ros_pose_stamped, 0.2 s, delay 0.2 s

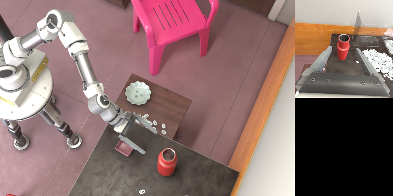R 712 -39 431, 82 -5 -57, -6 -100 0, 80. Camera 894 -408 1943, -16 32 -93, 90 45 0
pose: {position: {x: 0.7122, y: -0.0385, z: 0.4308}, orientation: {x: 0.886, y: -0.026, z: 0.462, w: 0.013}}
gripper: {position: 0.0800}

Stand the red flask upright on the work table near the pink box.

finished: true
